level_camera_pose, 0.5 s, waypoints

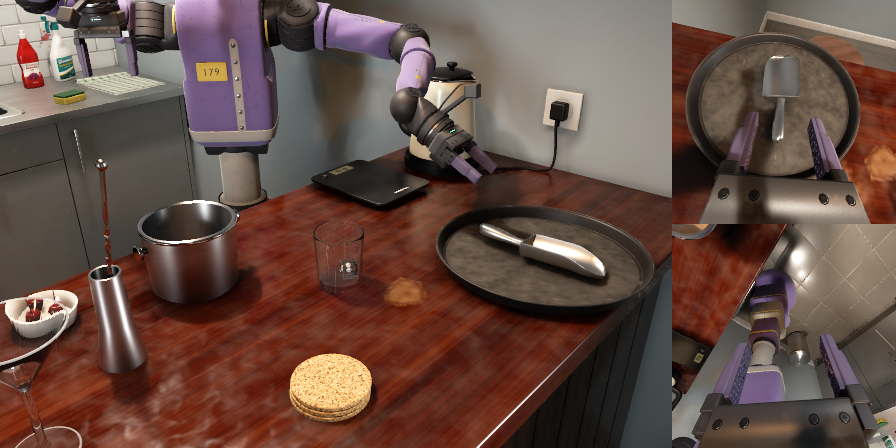R -386 204 1025, 0 100 0, -100 0 0, 68. L 241 377 961, 67 50 -55, -63 0 -78, 49. Camera 1466, -1 44 90, 100 2 0
R403551506500600500400500500068 L560594490567550445437500422049

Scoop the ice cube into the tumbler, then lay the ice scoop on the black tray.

done
